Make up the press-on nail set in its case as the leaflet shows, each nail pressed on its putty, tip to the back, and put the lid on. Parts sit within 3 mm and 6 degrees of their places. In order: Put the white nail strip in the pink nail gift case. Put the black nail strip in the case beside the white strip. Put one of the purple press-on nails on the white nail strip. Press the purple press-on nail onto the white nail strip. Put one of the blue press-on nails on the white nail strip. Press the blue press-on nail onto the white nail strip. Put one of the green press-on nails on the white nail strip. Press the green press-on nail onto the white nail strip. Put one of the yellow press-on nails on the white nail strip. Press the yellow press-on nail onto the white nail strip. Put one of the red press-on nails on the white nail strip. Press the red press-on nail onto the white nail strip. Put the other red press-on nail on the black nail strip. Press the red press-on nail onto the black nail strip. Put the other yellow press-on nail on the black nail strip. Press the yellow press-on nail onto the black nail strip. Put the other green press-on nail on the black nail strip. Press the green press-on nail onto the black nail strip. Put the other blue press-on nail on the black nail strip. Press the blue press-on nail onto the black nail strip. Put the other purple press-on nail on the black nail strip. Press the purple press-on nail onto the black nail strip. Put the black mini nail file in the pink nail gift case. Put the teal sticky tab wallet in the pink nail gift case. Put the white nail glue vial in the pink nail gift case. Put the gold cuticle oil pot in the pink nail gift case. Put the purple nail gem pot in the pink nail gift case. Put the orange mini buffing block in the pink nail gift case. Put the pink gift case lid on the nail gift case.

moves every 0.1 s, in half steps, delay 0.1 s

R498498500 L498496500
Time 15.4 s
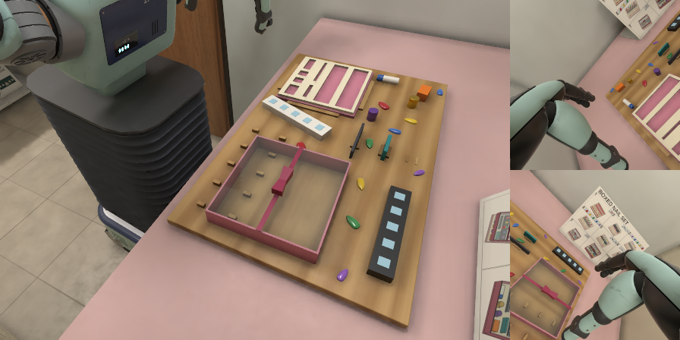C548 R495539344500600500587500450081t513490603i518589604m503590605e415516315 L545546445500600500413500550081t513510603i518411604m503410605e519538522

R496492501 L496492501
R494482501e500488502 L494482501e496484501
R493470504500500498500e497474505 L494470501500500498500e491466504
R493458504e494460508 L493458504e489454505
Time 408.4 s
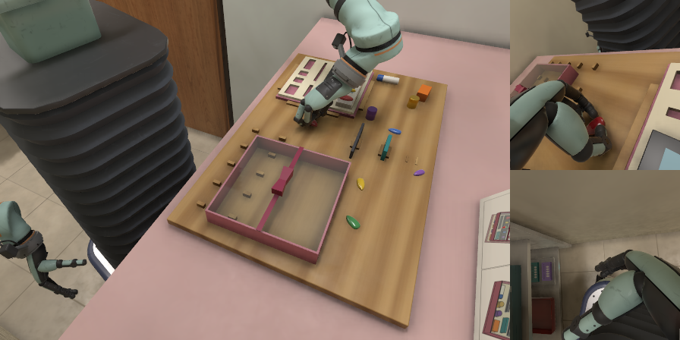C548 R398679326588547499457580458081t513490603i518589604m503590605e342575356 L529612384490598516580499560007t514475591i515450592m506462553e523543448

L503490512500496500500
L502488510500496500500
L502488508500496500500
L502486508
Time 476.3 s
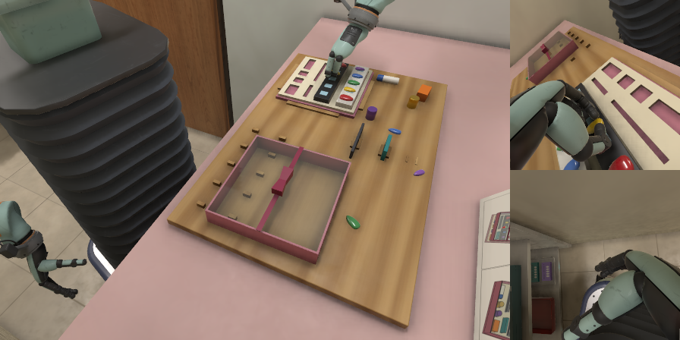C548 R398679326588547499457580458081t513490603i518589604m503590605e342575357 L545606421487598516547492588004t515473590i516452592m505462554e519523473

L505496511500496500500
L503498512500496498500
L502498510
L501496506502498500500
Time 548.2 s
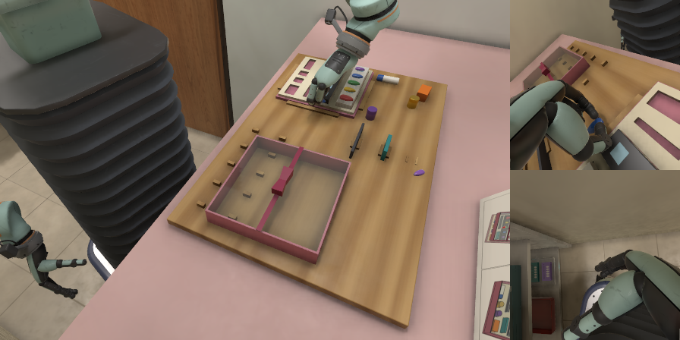C548 R398679326588547499457580458081t513490603i518589604m503590605e342575357 L534606394487598515558496581003t515473590i515452591m505462554e523532462

L505498513500496500500
L505496511500496500500
L503496512
L503496512501498498500
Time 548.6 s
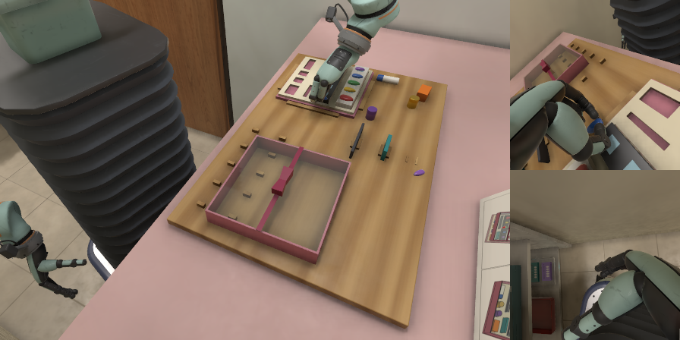C548 R398679326588547499457580458081t513490603i518589604m503590605e342575357 L535606397486598515556496583003t514473591i515452591m505462554e522531464

L505498511
L503498512502498500500
L503496514
L505496511500498500500
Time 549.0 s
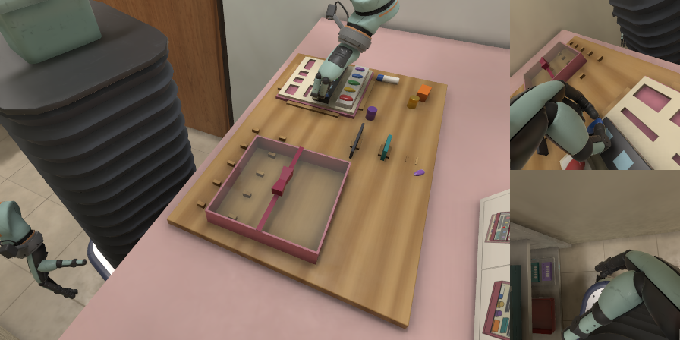C548 R398679326588547499457580458081t513490603i518589604m503590605e342575357 L536606400487598515555494584003t514473591i515452591m505462554e522530466

L505498511500496500500
L503498512501496498500
L503496512
L503496512502498500500
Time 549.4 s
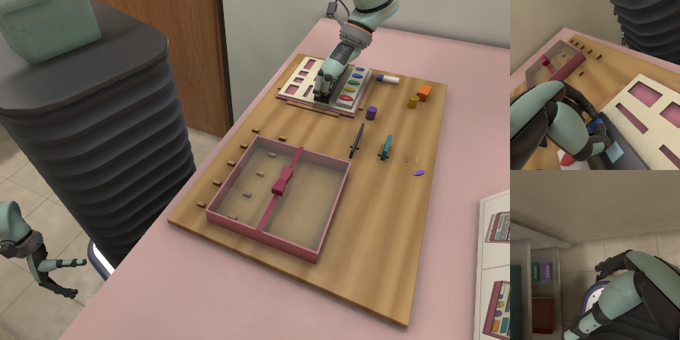C548 R398679326588547499457580458081t513490603i518589604m503590605e342575357 L537606402487598515553493585003t514473591i515452591m505462554e521529467

L505498511
L505498511502498500500
L503496512
L503496512500498500500
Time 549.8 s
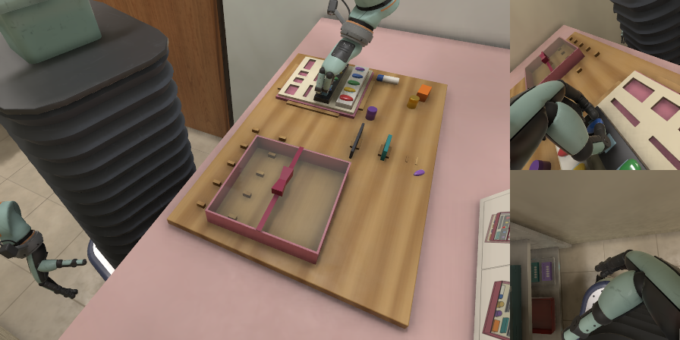C548 R398679326588547499457580458081t513490603i518589604m503590605e342575357 L538606406487598516551492585003t514473591i515452591m505462554e521528468

L505496511500496500500
L505496513
L503498512501498498500
L502498510501498498500
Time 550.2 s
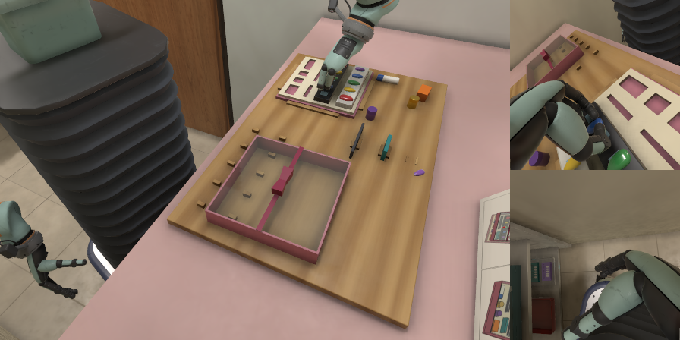C548 R398679326588547499457580458081t513490603i518589604m503590605e342575357 L540606408487598516550492586003t514473591i515452591m505462554e520528470

L502496508
L501496506500498500500
hold
hold
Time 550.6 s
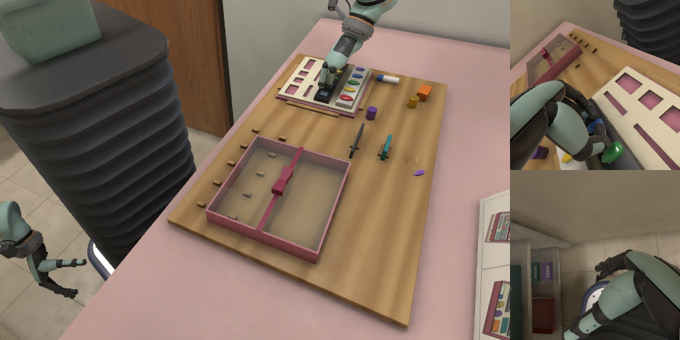C548 R398679326588547499457580458081t513490603i518589604m503590605e342575357 L540606410487598516548492587003t514473591i515452591m505462554e520527471

hold
L500498500
L500498500502498500500
L500500498500496500500
L500500498500496500500
L498502499500496500500
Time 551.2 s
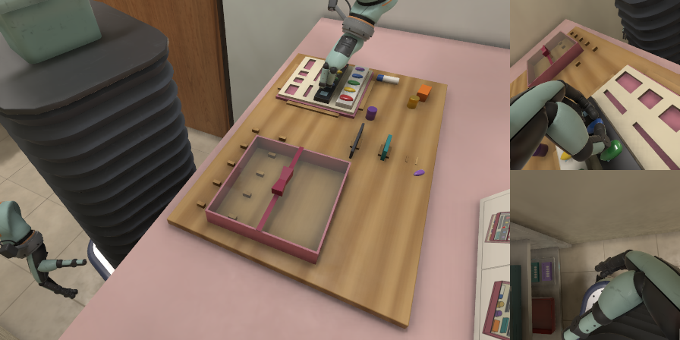C548 R398679326588547499457580458081t513490603i518589604m503590605e342575357 L540607410487598516547492588003t514473591i515452591m505462554e520527471

L498502499500496500500
L500502500
L500502500
L498500499
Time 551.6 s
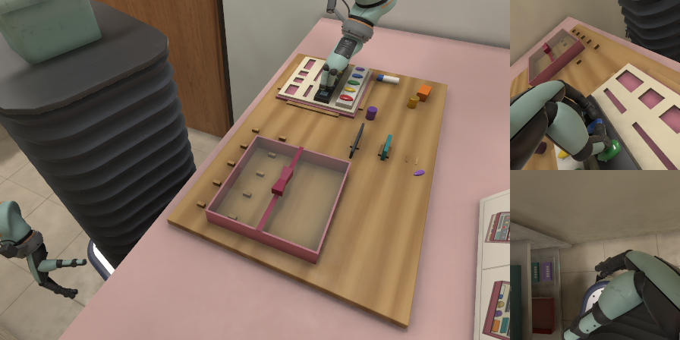C548 R398679326588547499457580458081t513490603i518589604m503590605e342575357 L541608410486598516545492589003t514473591i515452591m505462554e519528471

Lt501495497
Lt501494497i501504499m500500499
Lt501493496i501505498
Lt501494498i501504499
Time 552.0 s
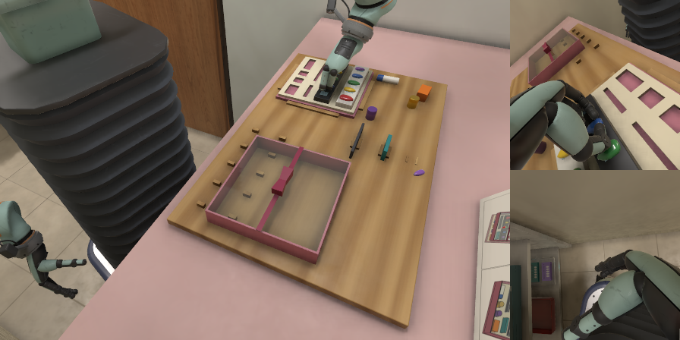C548 R398679326588547499457580458081t513490603i518589604m503590605e342575357 L541608410487598516545492589003t515473590i516452591m505462554e519528471

Lt500498499i500501499
Lt500501500i500499500m500500501
Lt500502500
Lt500503500i500497500
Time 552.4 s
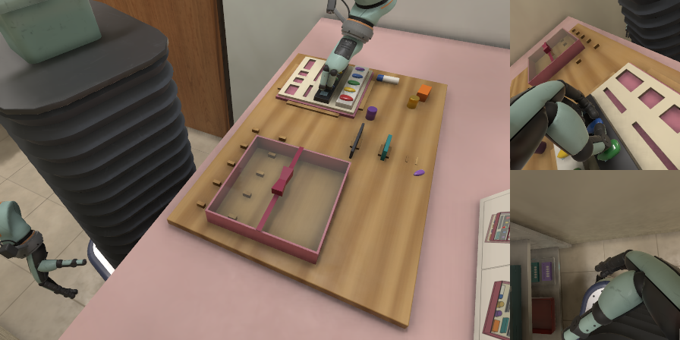C548 R398679326588547499457580458081t513490603i518589604m503590605e342575357 L540608410487598516545492589005t515474590i516452590m505462554e519528471

Lt500503500i499496500
Lt500503500i499494501
hold
Li499495501
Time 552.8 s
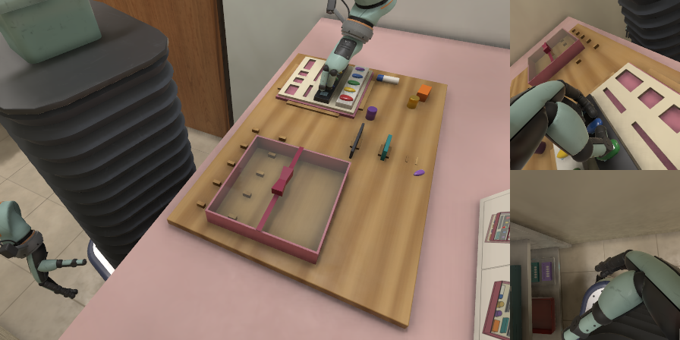C548 R398679326588547499457580458081t513490603i518589604m503590605e342575357 L540608410486598516545492589010t515477590i515448590m505462554e519528471

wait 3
Li499498502
L500496498
L500492498
L500480498
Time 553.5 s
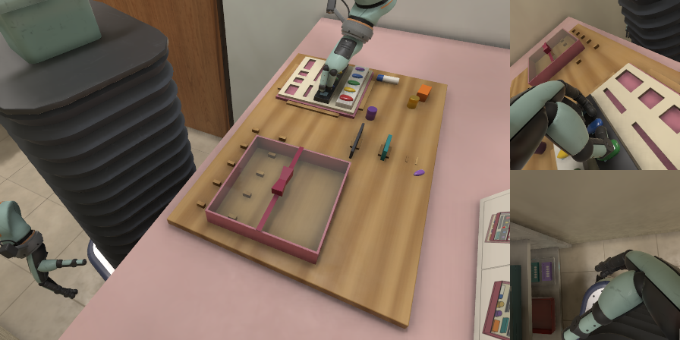C548 R398679326588547499457580458081t513490603i518589604m503590605e342575357 L540607410486598516545492589011t515477590i515445591m505462554e519528471

L501472496498500500500m500500501
L504478489495500503500i500500499m500501504
L506490482491500504500m500500505
L507496478489500505500m500500505
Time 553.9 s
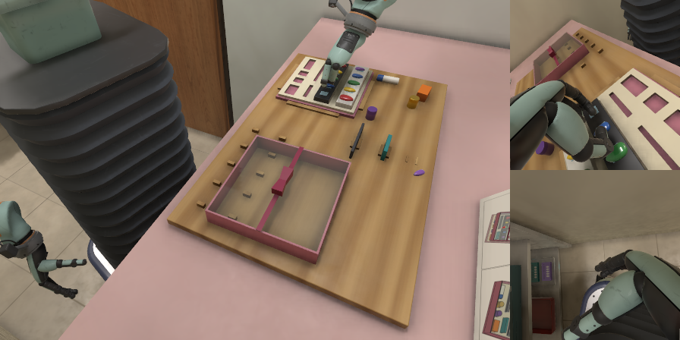C548 R398679326588547499457580458081t513490603i518589604m503590605e342575357 L541604408485598513545495589011t515478590i514444592m505463557e520527470

L507496478489500505500m500500504
L503496487m500501503
L501496496498500500500
Lt500499500
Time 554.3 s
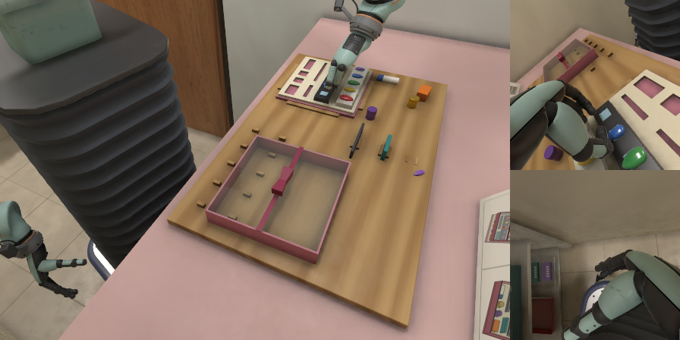C548 R398679326588547499457580458081t513490603i518589604m503590605e342575357 L543604404482598507545502589011t515478590i514444591m505463562e520529469

hold
L496498499
L492502502
L489504505
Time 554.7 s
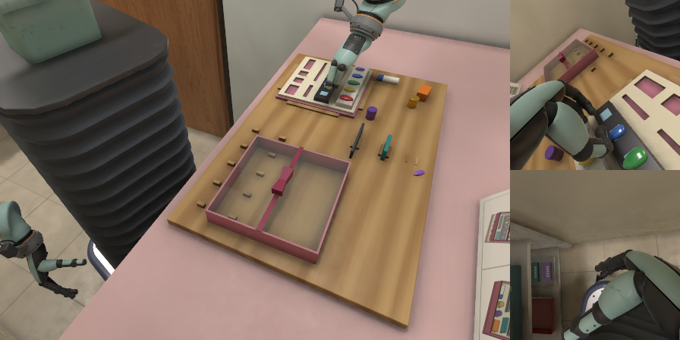C548 R398679326588547499457580458081t513490603i518589604m503590605e342575357 L542604405482598507545502589010t515477590i514444591m505464562e520530469

L487506505
L485508506
L490508502
L496508501
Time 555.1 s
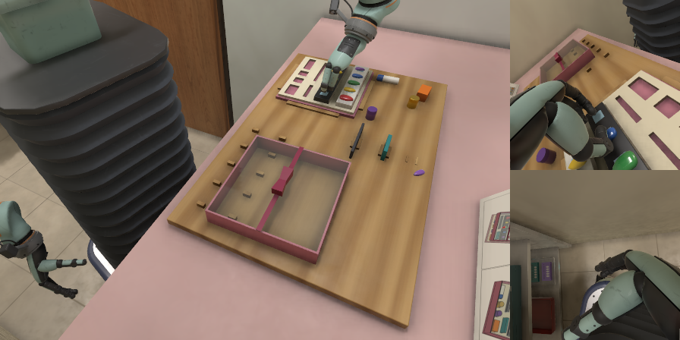C548 R398679326588547499457580458081t513490603i518589604m503590605e342575357 L540606406482598507545502589010t515477590i514444591m505464562e519530470

L498508499
L498508499t500501501
L498508499
Lt499501502
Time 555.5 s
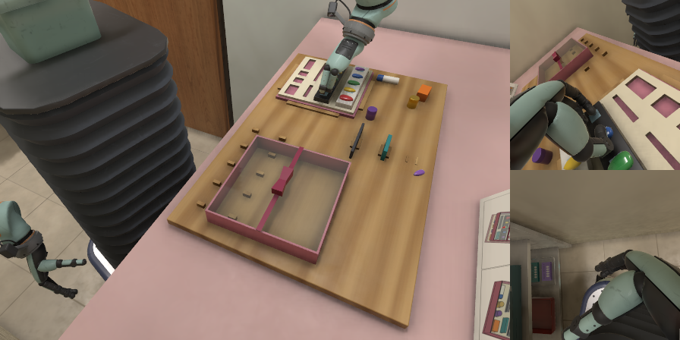C548 R398679326588547499457580458081t513490603i518589604m503590605e342575357 L540607406483598507545501589010t515476589i514444591m505464562e519531470

hold
Lt499502503
L498504499499500502500
L498490499e502490501
L498476499t499502503
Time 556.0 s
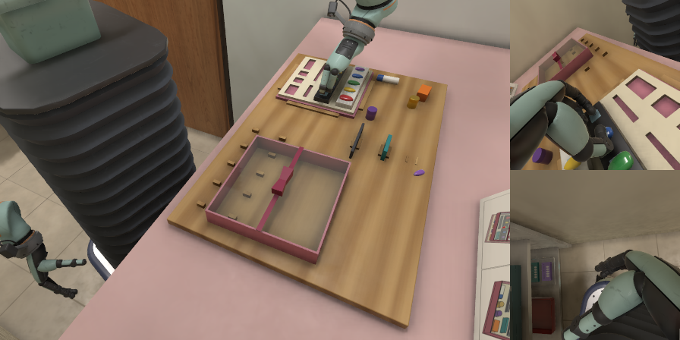C548 R398679326588547499457580458081t513490603i518589604m503590605e342575357 L540606406482598507545502589011t514477591i514444591m505464562e519530470

L500466500t500500501
L498468500t500499499
L496480499
L498490499
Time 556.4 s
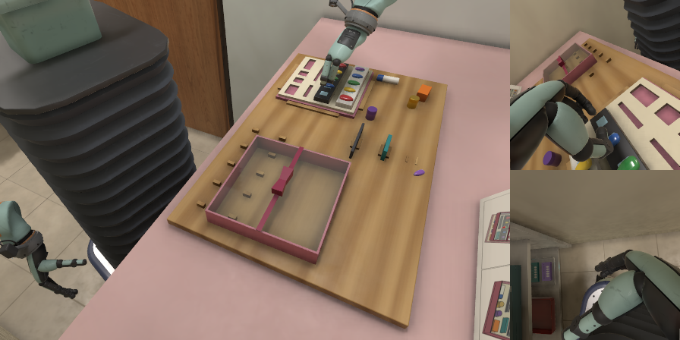C548 R398679326588547499457580458081t513490603i518589604m503590605e342575357 L539601406482598507545502589011t514477591i514444591m505464562e519526472

hold
hold
hold
hold
Lt500500501i499499502
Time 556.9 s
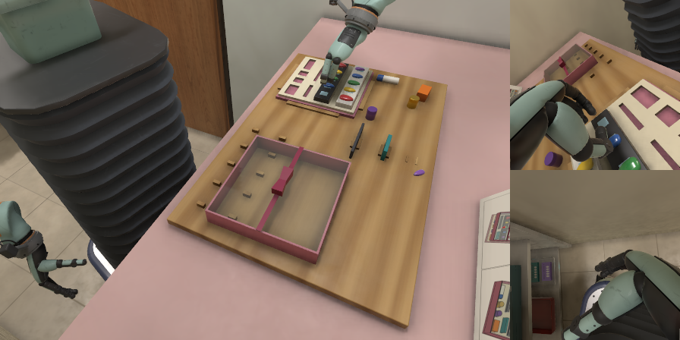C548 R398679326588547499457580458081t513490603i518589604m503590605e342575357 L540601406482598507545502589011t514477591i514444591m505464562e519526472

Lt501506507i499492509
Lt500516513i498480514
Lt500526512i499474510
Lt500525506i500479503
Lt499518500
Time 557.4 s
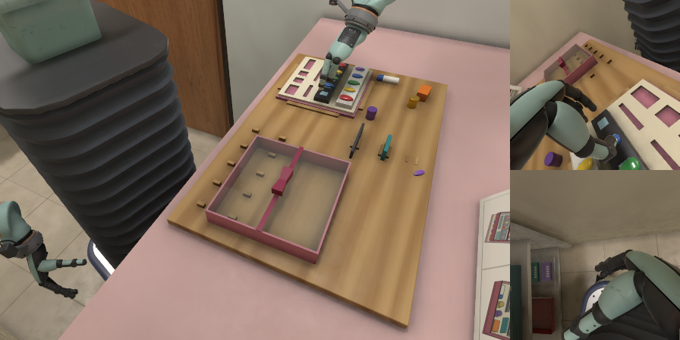C548 R398679326588547499457580458081t513490603i518589604m503590605e342575357 L540601406482598507545502589043t514497605i512420605m505464562e519526472

Lt498509498i500494499
hold
hold
hold
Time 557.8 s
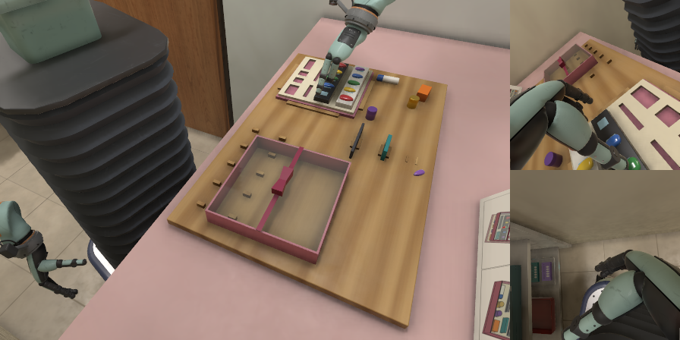C548 R398679326588547499457580458081t513490603i518589604m503590605e342575357 L540601406482598507545502589060t513510603i512411604m505464562e519526472

L512494481500490498500t500490501i500504501
L527490457499480496500
L541490437499470494500i500504501
L554494422500464490500t500494500i500507500
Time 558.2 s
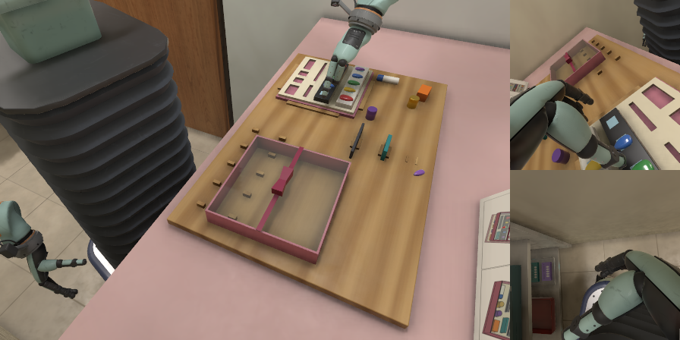C548 R398679326588547499457580458081t513490603i518589604m503590605e342575357 L544600400483598504536502593050t513502604i513415605m505464562e521528468

L559496410500458490500t500494500
L562496404500456490500t500493500i500505500
L564496403499454488500t500493500i500506500e524506437
L564496403499454488500t500494500i500507500
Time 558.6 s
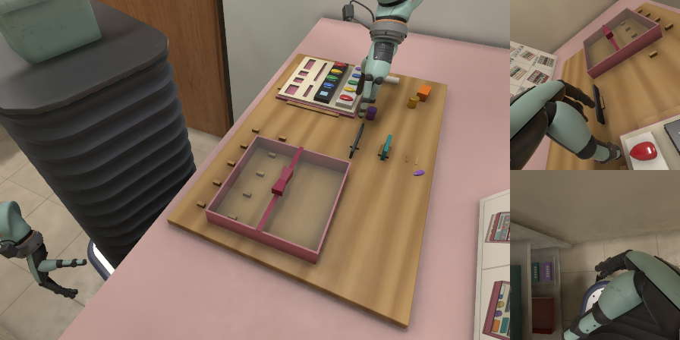C548 R398679326588547499457580458081t513490603i518589604m503590605e342575357 L557600380488599500506500600039t513495604i513422605m505464562e526531455

L564494403501454487500t500495500i500506500
L562496404503456487500i500506500
L556498413503460487500t500497500i500506500
L549502427502464489500t500497500i500506500
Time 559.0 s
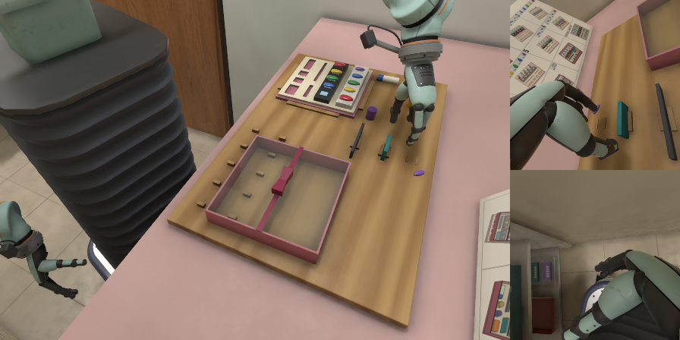C548 R398679326588547499457580458081t513490603i518589604m503590605e342575357 L571600359495600499473499596029t513489604i513430605m505464562e530532436

L533512449500476492500t500497500i500505500
L516518474501486494500t500496500i500505500
L506512490t500496500i500505500
Lt500496500i500505500
